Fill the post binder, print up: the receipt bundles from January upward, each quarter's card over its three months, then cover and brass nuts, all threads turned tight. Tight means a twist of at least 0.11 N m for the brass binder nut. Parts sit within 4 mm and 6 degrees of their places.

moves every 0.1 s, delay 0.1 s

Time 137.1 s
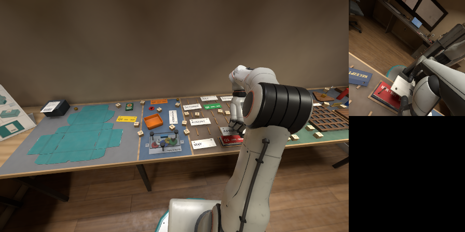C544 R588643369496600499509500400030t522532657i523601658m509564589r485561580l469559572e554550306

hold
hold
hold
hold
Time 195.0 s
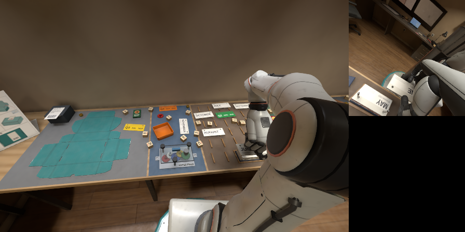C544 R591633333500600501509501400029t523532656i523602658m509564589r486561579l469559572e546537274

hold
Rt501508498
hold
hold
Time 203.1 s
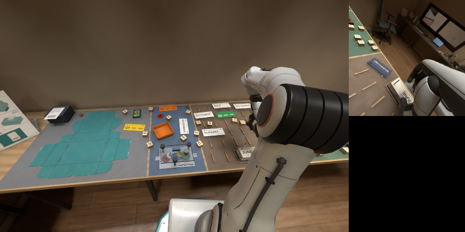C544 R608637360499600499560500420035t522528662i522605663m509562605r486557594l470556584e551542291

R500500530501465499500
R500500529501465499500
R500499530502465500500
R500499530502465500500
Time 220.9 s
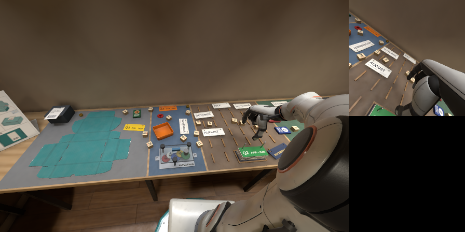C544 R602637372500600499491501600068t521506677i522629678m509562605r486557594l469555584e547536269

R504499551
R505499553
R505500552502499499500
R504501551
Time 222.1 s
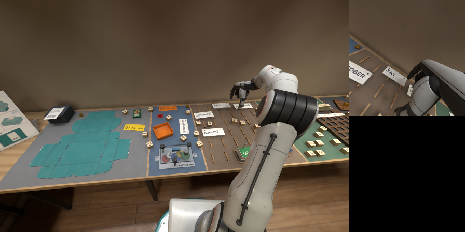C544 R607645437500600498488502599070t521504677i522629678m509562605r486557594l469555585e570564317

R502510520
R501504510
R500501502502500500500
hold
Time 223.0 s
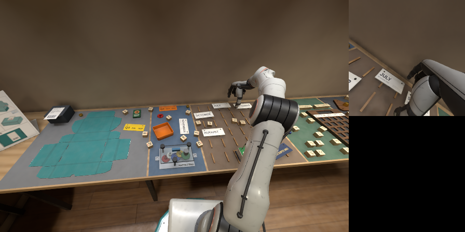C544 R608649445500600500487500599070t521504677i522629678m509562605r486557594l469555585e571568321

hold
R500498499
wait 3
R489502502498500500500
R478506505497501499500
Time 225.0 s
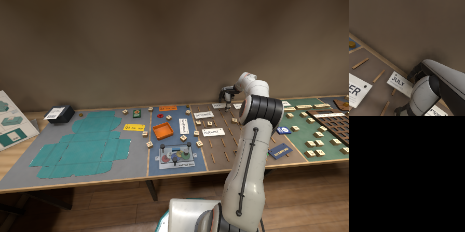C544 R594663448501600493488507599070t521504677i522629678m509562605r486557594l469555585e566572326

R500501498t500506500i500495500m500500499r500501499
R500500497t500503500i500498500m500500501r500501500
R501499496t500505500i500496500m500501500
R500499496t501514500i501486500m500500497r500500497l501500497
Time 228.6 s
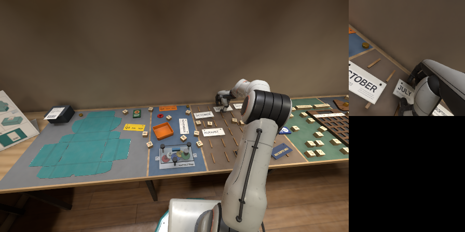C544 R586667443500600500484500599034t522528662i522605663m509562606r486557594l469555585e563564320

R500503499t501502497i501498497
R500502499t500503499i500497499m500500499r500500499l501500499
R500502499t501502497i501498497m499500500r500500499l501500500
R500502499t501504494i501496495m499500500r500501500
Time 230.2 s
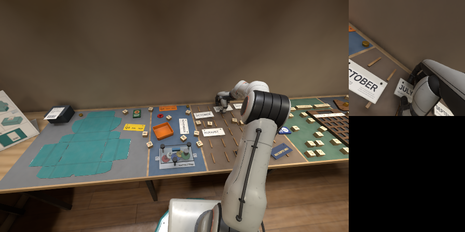C544 R586668443500600500484500599029t523531659i523601658m509562596r486558586l470557577e563564321

R500483499t501505497i501496498m500501499l500500499
R499476499t500506498i500495498m500501498r500501498
R499465499t500507498m500501497r500501497l500501498
R500456499i501493498m500500497r500501497
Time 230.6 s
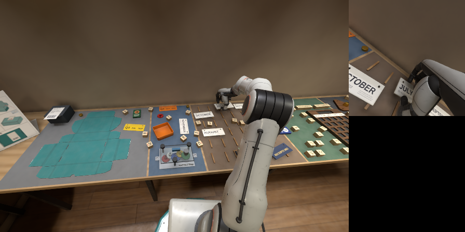C544 R586658443500600500484500599030t523531658i523601657m509563594r486559584l469558576e562561318

R501449498t500508498m500500497r500501497l501501498
R502451494
R508462480m500501498r500501498l500501498
R514478464500501501500
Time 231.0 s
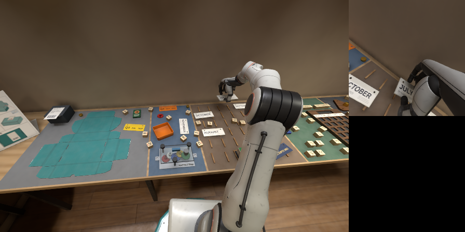C544 R588638439501600500484500599030t523531658i523601657m509563591r486560581l469559574e560555311

R517489455
R519495451499501500500
R519499452499501500500
R518500452499501500500
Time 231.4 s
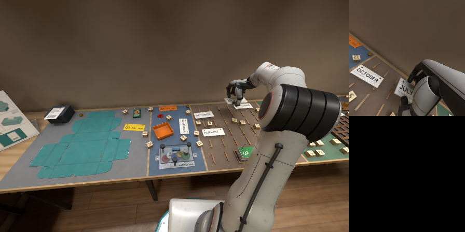C544 R596635419500600502486498599030t523531658i523601657m509564590r486560580l469559573e559546296

R519499451498502500500
R519499451
R519499451498501500500
R518499452499501501500
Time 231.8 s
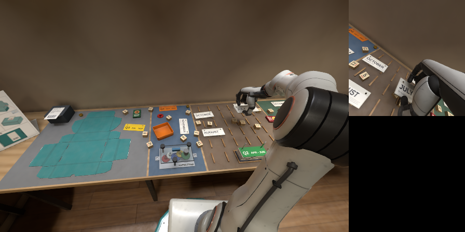C544 R604634398500600501489499599030t523531658i523601657m509564590r486560580l469559573e556540283

R519499450499501500500
R519499452498501500500
R519499452498501500500t501508497m500500499r499501499
R519499451498501500500
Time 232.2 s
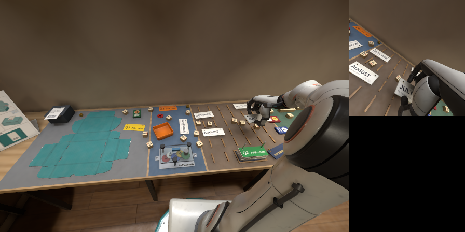C544 R613633377500600502491498600030t523531658i523601657m509564590r486561580l469559573e552537273

R517499455498501500500
R516499459
R512500469498501500500
R509500477
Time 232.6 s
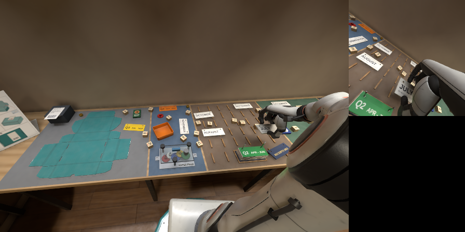C544 R620633360500600501492499600030t523531657i523601657m509564589r485561580l468560573e549536267

R505500488
hold
hold
hold
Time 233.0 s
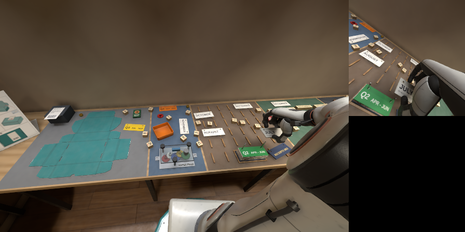C544 R621633357500600500492500600030t523531657i523601657m509564589r485561580l468560573e549536266

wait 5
R499500500
hold
hold
hold
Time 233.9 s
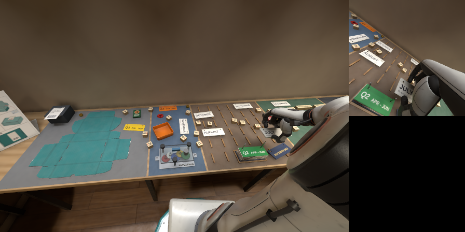C544 R621633357500600500492500600030t523531657i523601657m509564589r485561580l468560573e549536266

R492505495
R484511490500501499500
R477516486499502498500
R474517484499502497500
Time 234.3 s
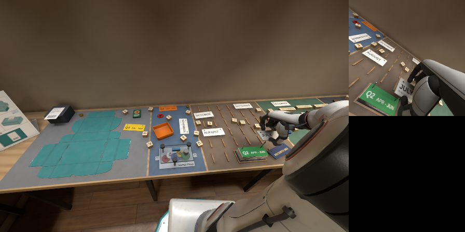C544 R615638353502600499494501600030t523531657i523601657m509564589r485561580l468560573e544536263

R476515485
R479511487499500499500
R483507489
R486503491
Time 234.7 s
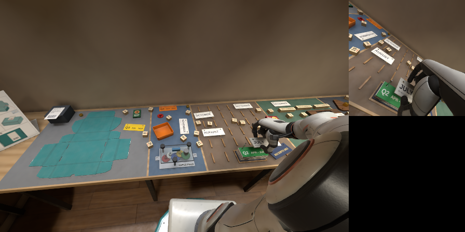C544 R606643347504600498495502600030t523531657i523601657m509564589r485561580l468560573e536536257

R492501494
hold
hold
hold
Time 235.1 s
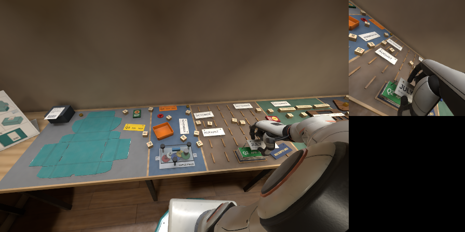C544 R604644346504600498495502600030t523531657i523601657m509564589r485561580l468560573e534536256

hold
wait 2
R498499500
R496499499
R495499499
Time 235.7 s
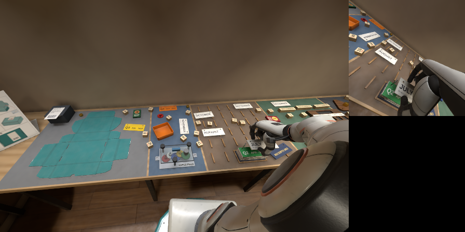C544 R603643346504600498495502600030t523531657i523601657m509564589r485561580l468560573e534536255

R495500499
R494500499
R494500498
R494499498
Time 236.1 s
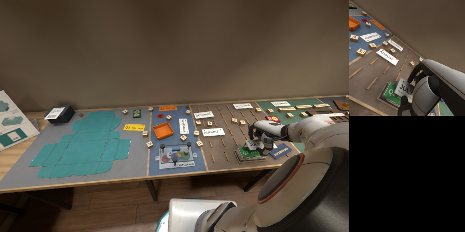C544 R601643345504600498495502600030t523531657i523601657m509564589r485561580l468560573e532536254

R495499499
R495500500
R496502500
R497502500
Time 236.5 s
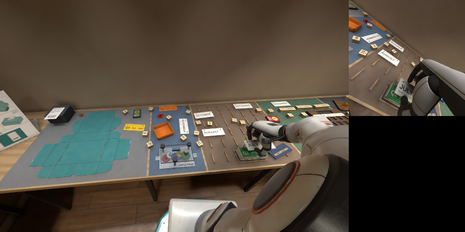C544 R599643345504600498495502600030t523531657i523601657m509564589r485561580l468560573e531536252

R499503501
R501504502
R501504502
R500503500
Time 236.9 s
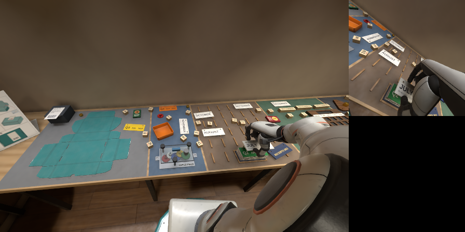C544 R599645345504600498495502600030t523531657i523601657m509564589r485561580l468560573e532536253

R500504500
R500504500
hold
R500500500
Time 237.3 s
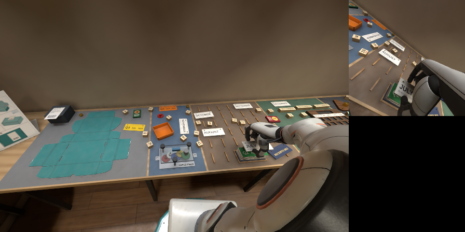C544 R599647345504600498495502600030t523531657i523601657m509564589r485561580l468560573e533536254

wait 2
R500501500
R500503499
R500505499
R500505500
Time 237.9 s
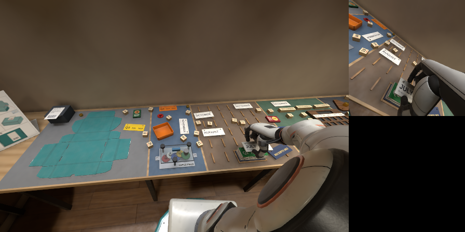C544 R599648345504600498495502600030t523531657i523601657m509564589r485561580l468560573e533536254

R500505500
hold
hold
hold
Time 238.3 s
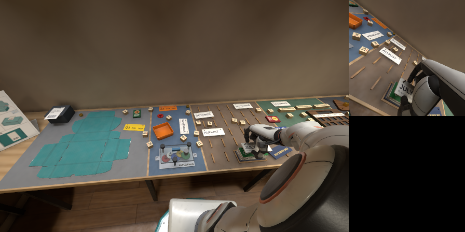C544 R599650345504600498495502600030t523531657i523601657m509564589r485561580l468560573e534536255

R500504500
R500508500
R500513500
R500515499
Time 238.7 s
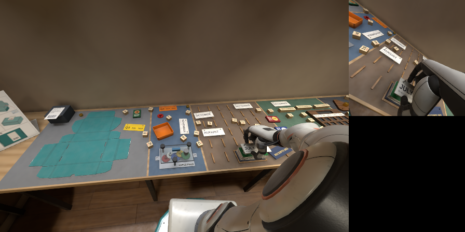C544 R599653345504600498495502600030t523531657i523601657m509564589r485561580l468560573e535536256

R500513499
R500509500
R500505500
R500504500
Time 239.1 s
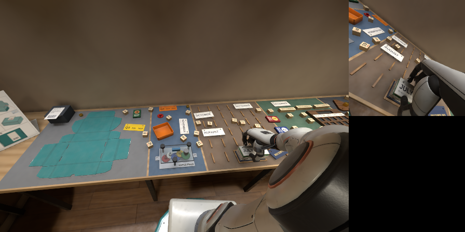C544 R599658345504600498495502600030t523531657i523601657m509564589r485561580l468560573e538535258

hold
R500501500
hold
hold
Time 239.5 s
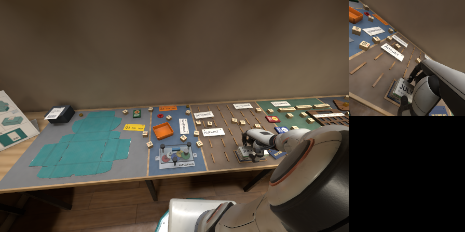C544 R599659345504600498495502600030t523532657i523601657m509564589r485561580l468560573e538535258

Rt500507498i501495499
Rt500502499i500498499
R500498500t500499501i500500501
Rt499499503i499501503
R500496500t498498505i499502505
R500493499t498499503i499503505m500499505r500499502l500499502
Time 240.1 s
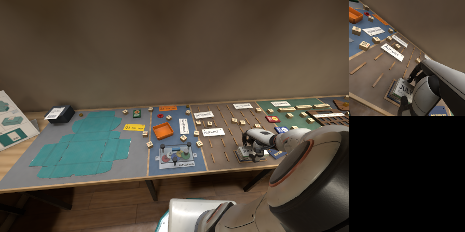C544 R599658345504600498495502600032t522530660i523603661m509564589r485561580l468560573e538535258

R500486499t499499502m500499508r500500505l500500504
R500479500500500501500t500499501m500498510r500498505l501498505
R500469500501500502500t500498501m500499510r501496506l502497508
R499462502501500503500t501499500m500499507r501497506
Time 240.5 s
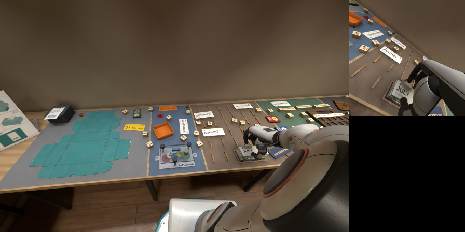C544 R599649345503600499495501600033t521529662i522605664m509562600r486558586l469557578e533536254

R493465513501499502500m500500505r500498505l501499505
R485474526
R479486536500499501500r500500503l500500502
R477495540500498501500r500500503
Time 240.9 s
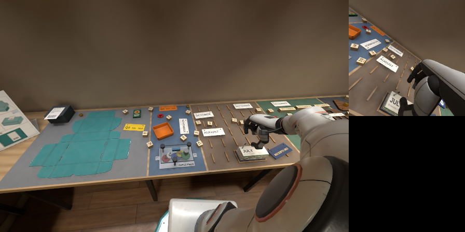C544 R593637355501600499494501600034t522528662i522605664m509562605r486556591l469556584e533536253

R475500542
R475501541501499501500r500501502
R475502541502498501500r500501501
R477506539502498500500
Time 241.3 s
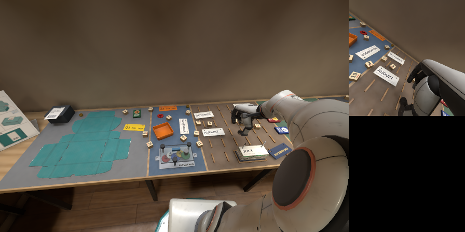C544 R582638373500600498491502600034t522528662i522605664m509562605r486557594l469556584e540535259

R482518530
R488527519
R494526509
R498520502
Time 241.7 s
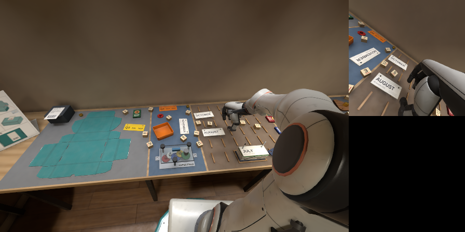C544 R576647383501600498490502599034t522528662i522605664m509562605r486557594l469556584e544536268

R501511499
hold
hold
hold
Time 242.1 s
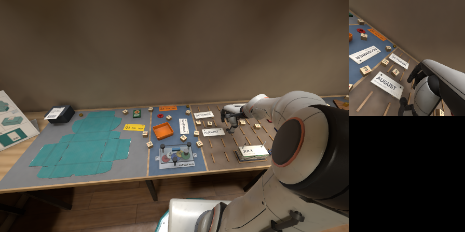C544 R577650383500600500490500600034t522528662i522605664m509562605r486557594l469556584e544536269

hold
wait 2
R489503500
R478507501
R466512502
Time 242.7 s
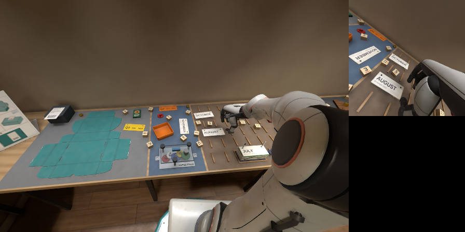C544 R573651383500600500490500600034t522528662i522605664m509562605r486557594l469556584e544536268

R459515504
R461520503
R467523502
R480523501
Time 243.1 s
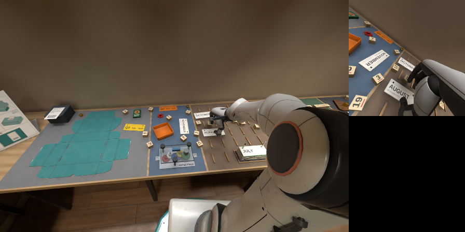C544 R557659385501600499490501600034t522528662i522605664m509562605r486557594l469556584e543536270

R492519500
R499511499
R500503499
hold
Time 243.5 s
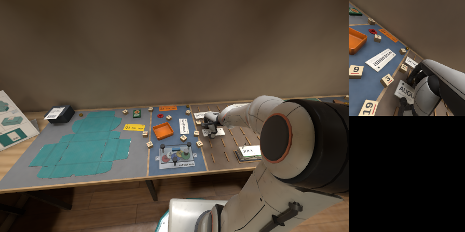C544 R553666385501600500490501599034t522528662i522605664m509562605r486557594l469556584e543537274

hold
hold
R500502500
R500505500
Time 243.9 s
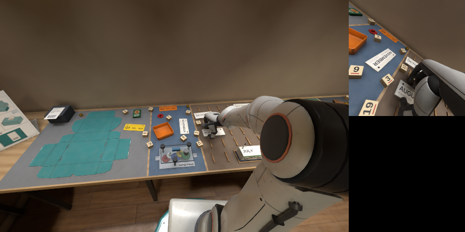C544 R553666385500600500490500600034t522528662i522605664m509562605r486557594l469556584e543537274

R500505500500500501500
R500503499t500501497i500499497
R500502499t500503499i500498499r500500499
R500503499t500501497i500499497r499500500
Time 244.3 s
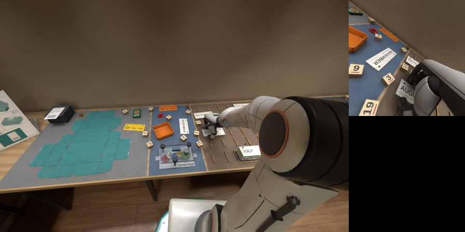C544 R553668385499600500490500600032t522530660i522604662m509562605r486557594l469556584e544537276

R500503500t501504495i501496495r499500500
R500502500t501502497i500501500
Rt500501502i500498501m500500499r500500499l501500499
R500500499t499501504i500498502m500500496r501501496l501500497
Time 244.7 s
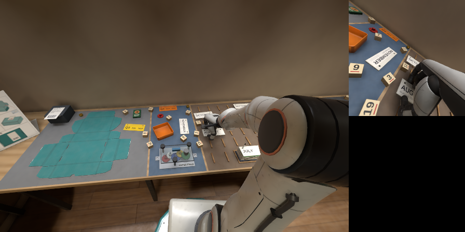C544 R553669385499600500490500600030t523532657i522603661m509562605r485557594l469556584e544537276

Rt499502501i501495498m500500495r501500496l501501496
Rm500500495r500500496
Rm500500496r500501496l500501497
R500500499i500498499
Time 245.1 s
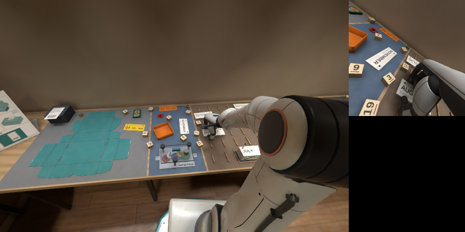C544 R553669385500600500490500600029t523531659i523601659m509562599r486557588l470557580e544537276

R500499499
Rt500503499i500498499l501500499
R500499499m500500499
hold
R500498500t501503499i501497499r499500499
R500497500m500501499r499501498l500500499
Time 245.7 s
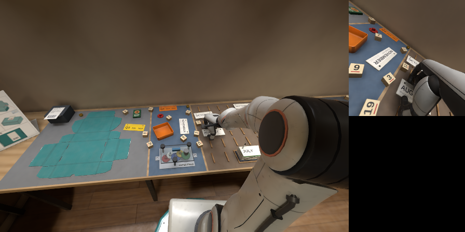C544 R553669385500600500490500600028t522532658i523601659m509562597r486558587l470557578e544537276

R500495500t501504498i501496498m500501498l500500498
R501494499t500505498i500495498m500501497r500501497
R501491499t500506498m500500497r500501497l500501498
R500483500i500494498m500500497r500501497l500501497
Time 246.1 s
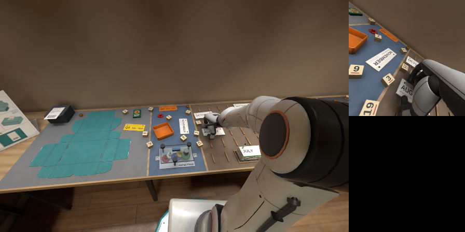C544 R553667385500600500490500599029t523532657i523601659m509563594r486559584l469557576e543537274

R500475500t500507498i501493498m500501497r500501497
R500464500m500501497r500501497l501501498
R501455500
R503450498
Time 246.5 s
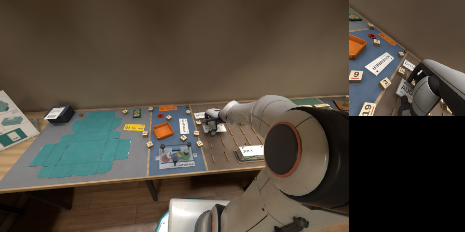C544 R553654385500600500490500600030t523532657i523601659m509564590r486560580l469559573e541536265

R508451496
R524465490
R539480484
R547491481
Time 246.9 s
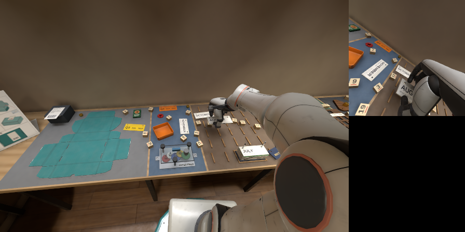C544 R561637382500600500490500600030t523532657i523601659m509564590r486560580l469559573e539535257

R549497480
R550499480
R549499480499501499500
R549498480
